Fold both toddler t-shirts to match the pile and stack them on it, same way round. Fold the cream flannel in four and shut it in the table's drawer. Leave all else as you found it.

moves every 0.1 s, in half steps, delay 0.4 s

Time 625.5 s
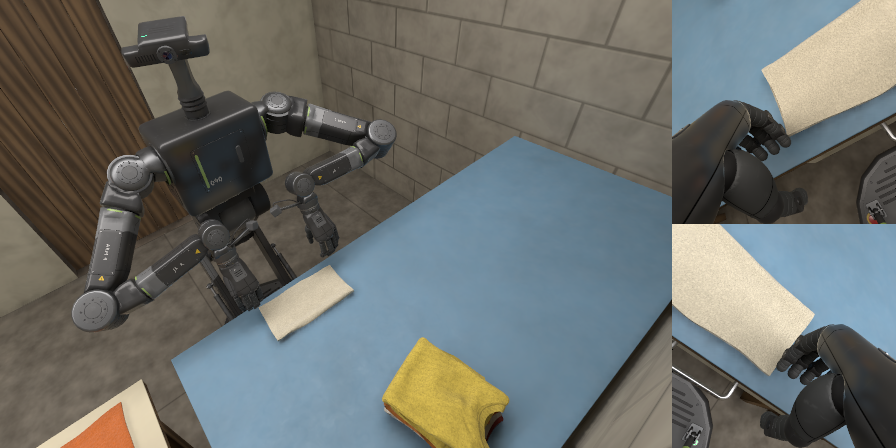C543 R420712408484597518566524428045t515517624i521576626m504577625r487577622l472579609e348671371 L467712450485597518435476573046t515484624i521423625m504422625r487423622l473420609e520654508

R530484495498474496500t500503499i500497499m500499499 L525492517496506500500
R532484497496472494500t500501500i500499500m500499500 L529492517496506502500
R534486499498472494500t500503500i500498500m500499500 L531492517496506502500
R536486499498468494500t500508499i500496500m500497500 L533492517496508502500
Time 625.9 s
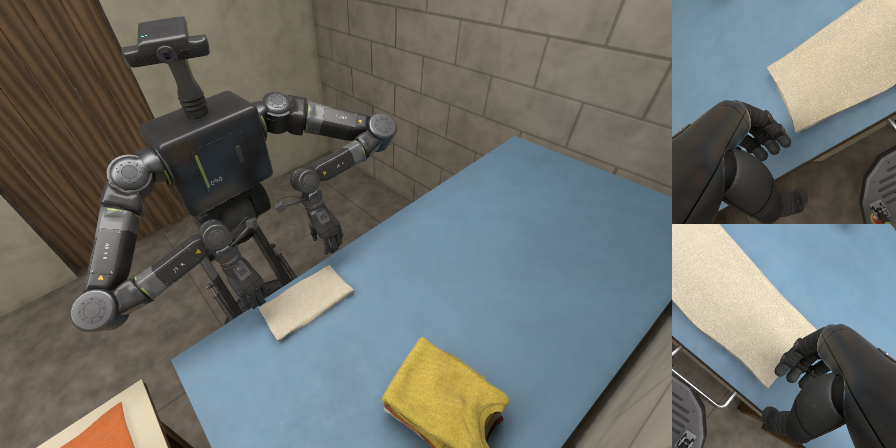C543 R424710407484598514575522438032t515523625i521570626m504570625r488570622l472573609e350669369 L471711452485597517438477575046t515484624i521423625m504422625r487423622l473420609e521651516

R538486499498466494500t499500500i500501500m500499500 L533490517496508500500
R538490501496466494500i500502500e518484489 L535490517496508500500
R538494505498466492500t500496501e518486491 L537490517496508502500
R540496505498468492500 L539490517496510502500
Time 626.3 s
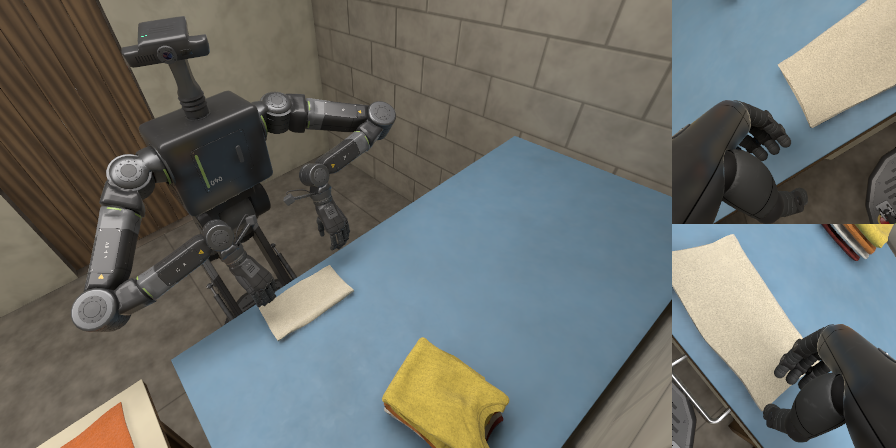C543 R432707406485598508588517456024t515529624i521566625m504568625r488570622l472572609e353667368 L477710456484598515443479579046t515484624i521423625m504422625r487423622l473420609e521646528

R540498509500468492500 L538488515496510502500
R542498509500470492500 L538486515496510502500
R544500511502470492500 L538488513494510502500
R546500513500470492500 L540488513494512500500
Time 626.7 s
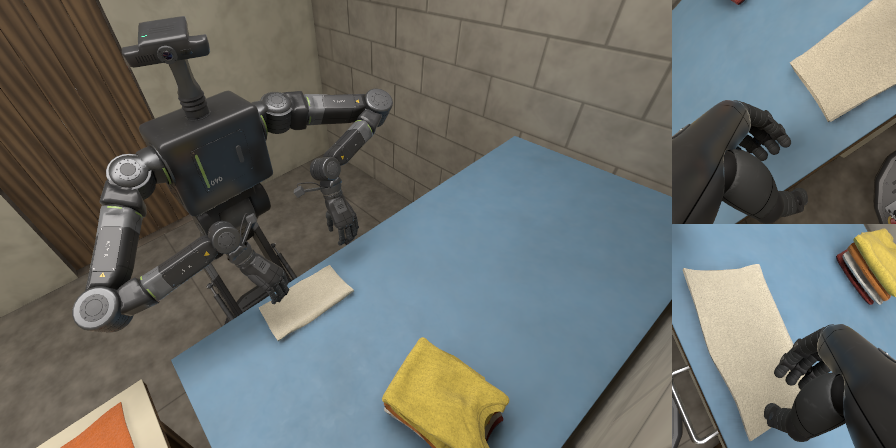C543 R439706406487599504596513475029t515525625i521569625m504568625r488570622l472572609e357664366 L484708459484598513447480582046t515484624i521423625m504422625r487423622l473420609e519641540

R546500515500468492500 L538488511494518500500
R547500517500468492500 L540486511494522500500
R547502517502470492500 L538486509494524498500
R545502519502470492500 L540486505494526498500
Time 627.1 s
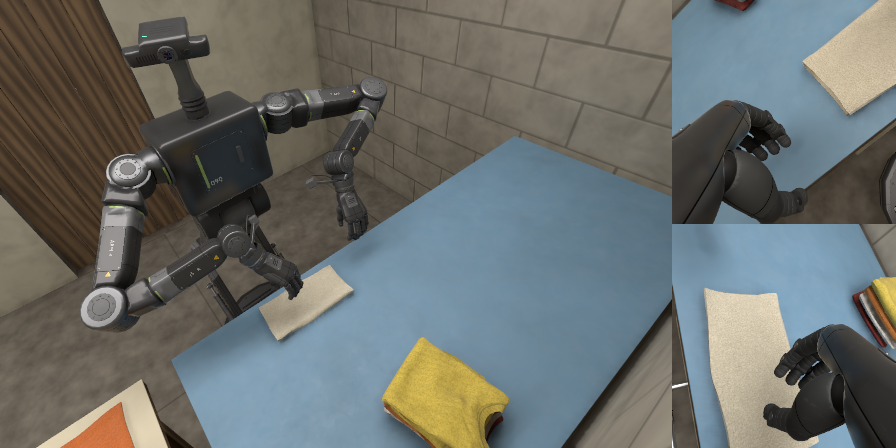C543 R449706408492600501600508496029t515525625i521569625m504568625r488570622l472572609e362664366 L492706461484598511454482587046t515484624i521423625m504422625r487423622l473420609e515636550

R545502519500468492500 L540486503494526498500
R541502519500470494500 L542486501492526498500
R539502521502472494500 L540486501492526498500
R537502521502476494500 L540486499494526498500
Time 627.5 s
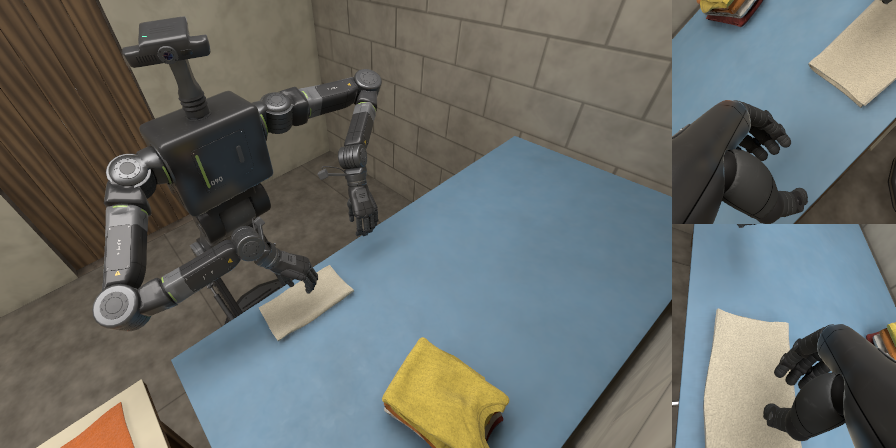C543 R458706412496600500598503517029t515525625i521569625m504568625r488570622l472572609e369664367 L500704463486599510468486594046t515484624i521423625m504422625r487423622l473420609e512632556

R535506519502480496500 L540486497494524498500
R533508519502484496500 L538486495494524500500
R531512519502486496500 L536486493494522500500
R529512519502486498500 L534486493494522498500
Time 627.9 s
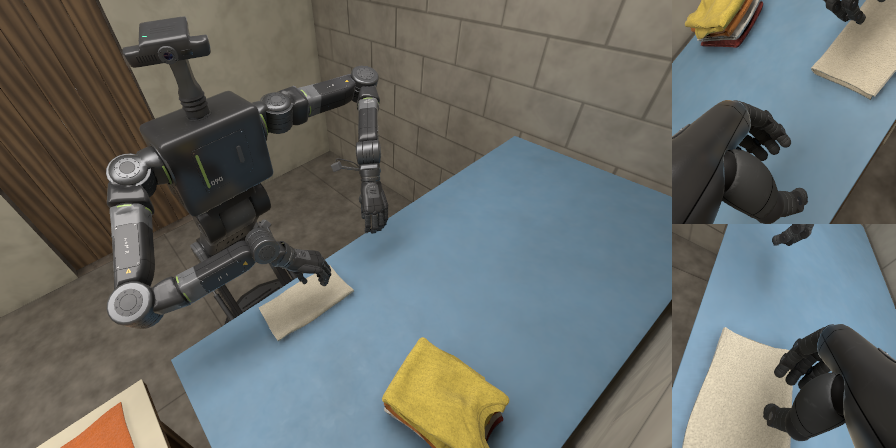C543 R467707416500600500593500536029t515525625i521569625m504568625r488570622l472572609e376664368 L508701463488599507485491599046t515484624i521423625m504422625r487423622l473420609e510631559

R527514517500486498500 L534488493494520498500
R527512517500488498500e530498511 L532488493496518498500
R522514515502488498500 L528490493496518498500
R520512513502490498500 L526490493496516498500
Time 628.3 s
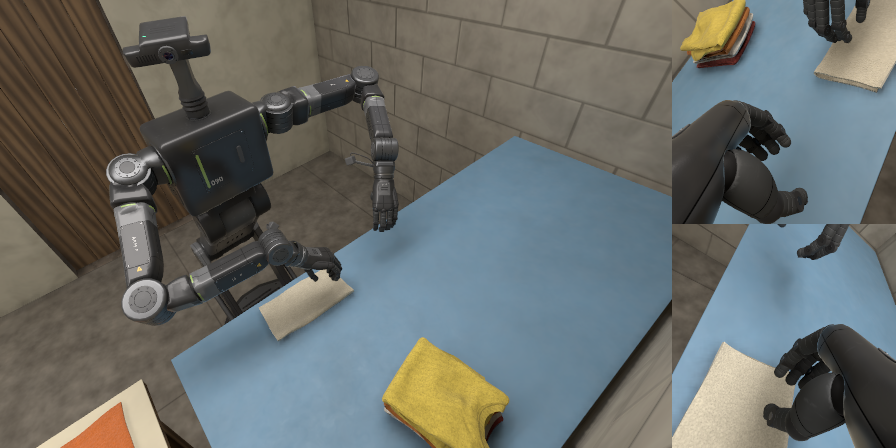C543 R473709420502600501589498546029t515525625i521569625m504568625r488570622l472572609e383665370 L516699462489599505501495600046t515484624i521423625m504422625r487423622l473420609e511631558

R518512513502490498500 L524490493496514500500
R514510512500492498500 L520490493498512500500
R512508512500492498500 L516490494498512498500
hold
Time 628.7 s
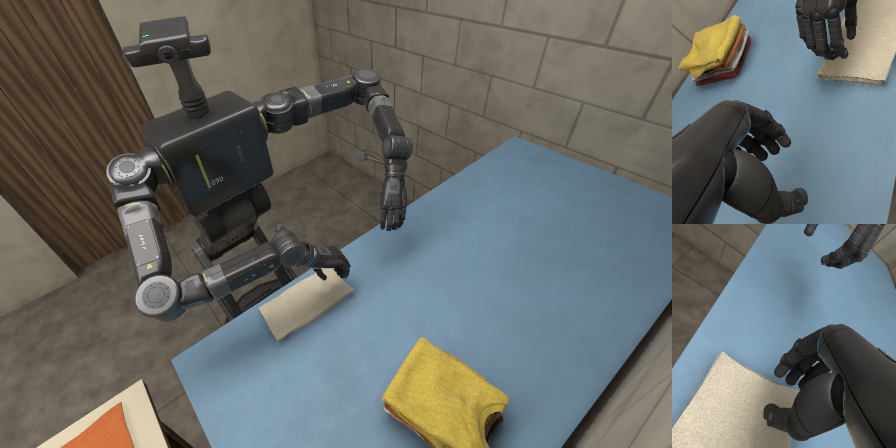C543 R479712423503600502585497553029t515525625i521569625m504568625r488570622l472572609e388665373 L522697461491600503513499599046t515484624i521423625m504422625r487423622l473420609e513631555

hold
L498498500500500500500
hold
R498498500
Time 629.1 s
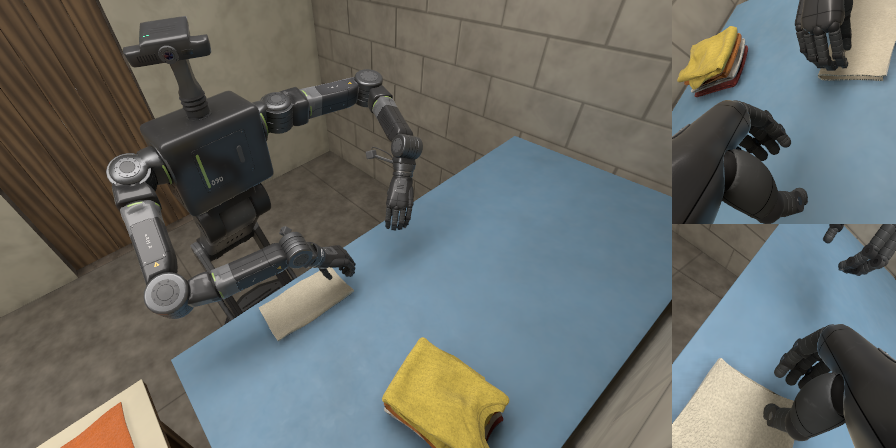C543 R482714425503600502582496558029t515525625i521569625m504568625r488570622l472572609e391666374 L526696459491600502520500598046t515484624i521423625m504422625r487423622l473420609e514632553

hold
L496498500
R496496500
hold
L496498500
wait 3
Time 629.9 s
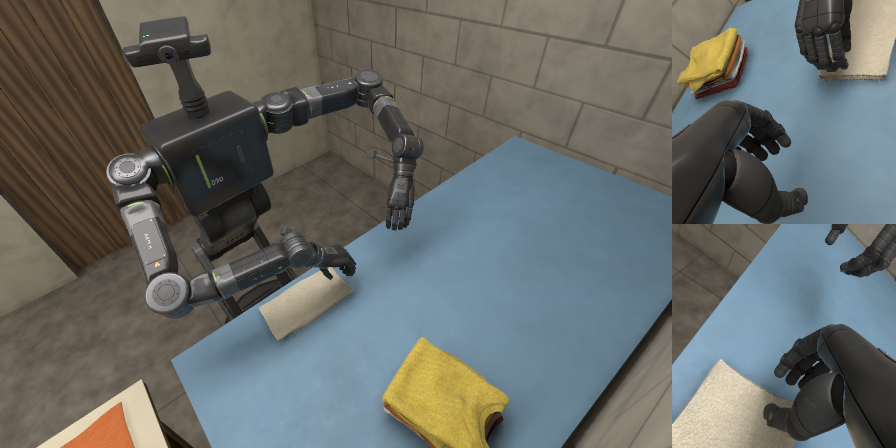C543 R481714425503600502582496557029t515525625i521569625m504568625r488570622l472572609e391666374 L526696459491600502520500598046t515484624i521423625m504422625r487423622l473420609e514632553

R498506500
R498512500
R498520500498500502500
R498522500496500504500
R496526502496500504500
R496526502498500504500
R496522500
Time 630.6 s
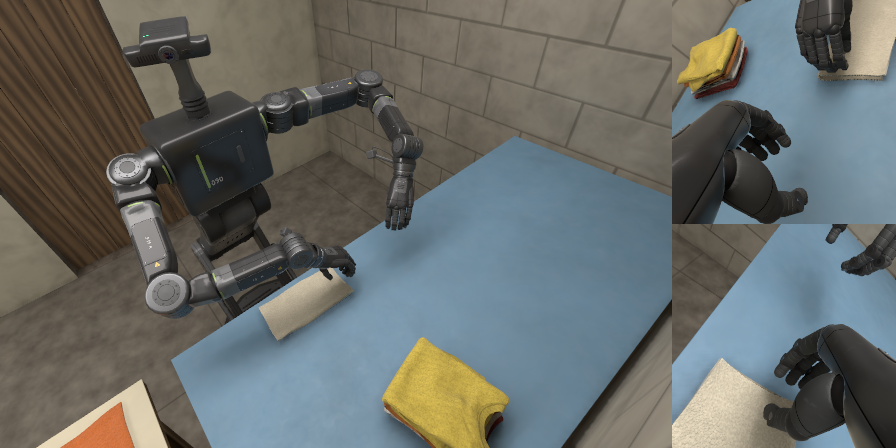C543 R481716425503600502582496557029t515525625i521569625m504568625r488570622l472572609e391667375 L526696460491600502520500598046t515484624i521423625m504422625r487423622l473420609e514632553

R498516498498500502500
hold
R498502500
hold
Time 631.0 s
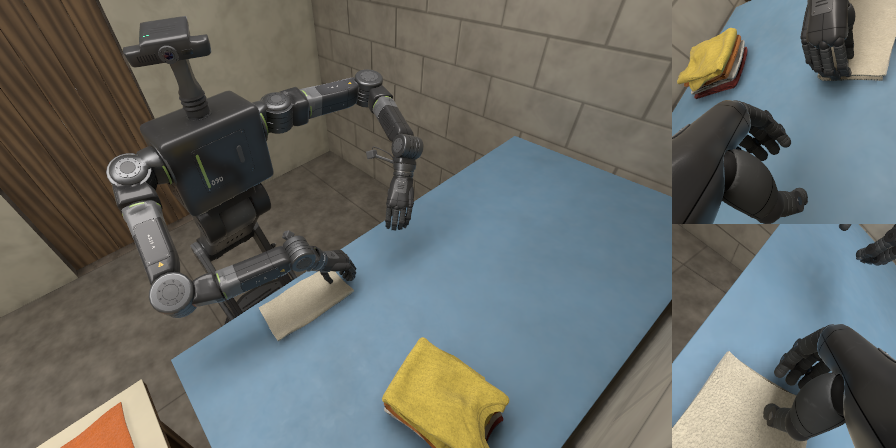C543 R481721425500600500582500557029t515525625i521569625m504568625r488570622l472572609e392668376 L526696460491600502520500598046t515484624i521423625m504422625r487423622l473420609e514632553

hold
hold
R498500500
R498502500
R498504500
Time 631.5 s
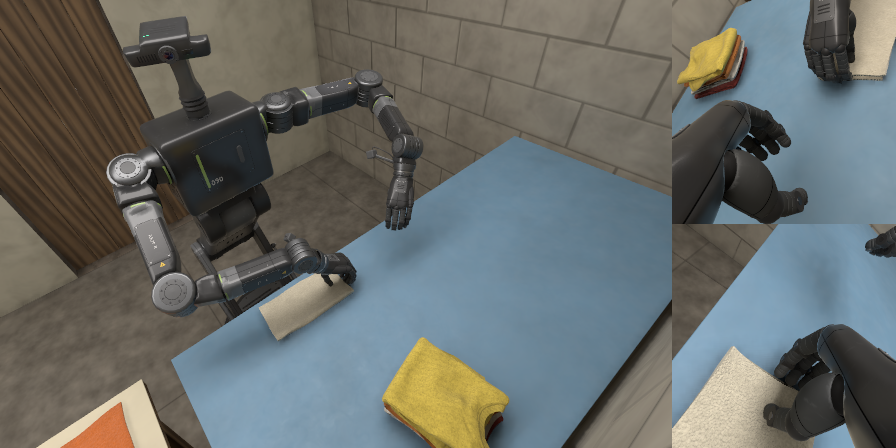C543 R481723425499600500582501558029t515525625i521569625m504568625r488570622l472572609e392669377 L526696460491600502520500598046t515484624i521423625m504422625r487423622l473420609e514632553

R498504500
hold
R498502500
Rt499500499
hold
R498502500
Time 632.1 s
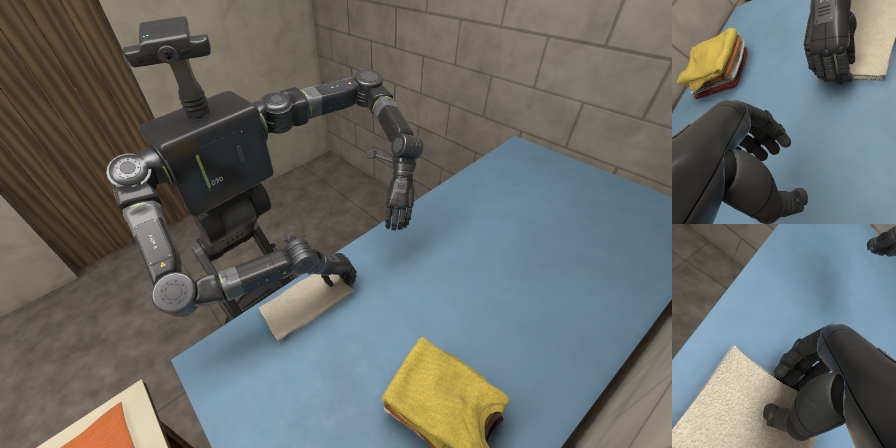C543 R481724425499600500582501558029t515525625i521569625m504568625r488570622l472572609e392669377 L526696460491600502520500598046t515484624i521423625m504422625r487423622l473420609e514632553

hold
R498502498
hold
Rt500500501
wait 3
Rt500503500i500497500m500497500r500496500l500497500
R496502498t500505500i500495500m500495500r500494500l500495500
R494502498t500506500i500495500r500494500l500495500
Rt500506500i500495500m500495500r500494500l500495500
R494504498t500506500i500495500m500495500r500494500l500495500
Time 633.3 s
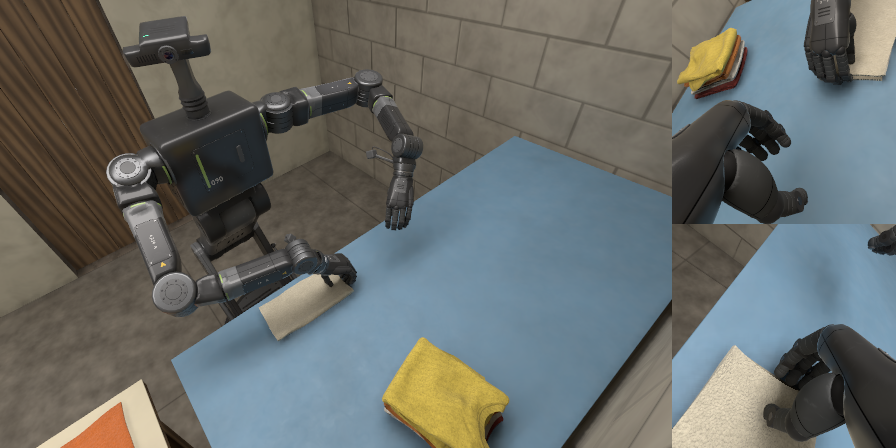C543 R481724425499600499582501557029t515525625i521569625m504568625r488569622l472571609e392669377 L526696460491600502520500598046t515484624i521423625m504422625r487423622l473420609e514632553

R494502496t500507499i500494500m500495500r500494500l500495500
Rt500507499i500494500m500495500r500494500l501495500
R496504496t500507499i500494500m500495500r500494500l501495500 L498498500
R494504496t500506500i500493500m500495500r500494499l500495500
